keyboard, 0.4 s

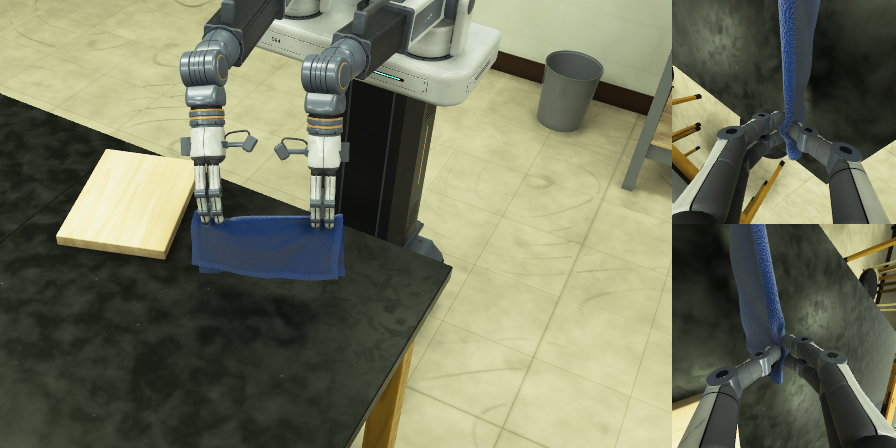R -143 952 1117, 11 79 -60, -7 -59 -80, 0, tips 0 -12 145, 12 5 149, -12 5 146. L 44 952 1121, 4 90 -43, 5 42 90, 0, tips 0 12 145, 12 -5 147, -12 -5 147. Camera 1106, 5 65 76, 100 -7 0

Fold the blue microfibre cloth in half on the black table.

R> d5 f12 s44 k7 q4 j4 L> d5 f12 s25 k5 q5 j2
